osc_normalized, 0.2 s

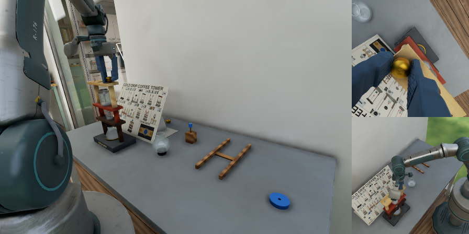R 491 357 334, -1 0 -100, -38 92 0, 29. Base. Camera -23 -320 423, 79 51 -34, 52 -85 -7

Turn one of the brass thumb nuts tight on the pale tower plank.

[0.036, 0.005, 0.000, -0.002, 0.002, -0.677, 0.56, 0.000, 0.000, 0.000]
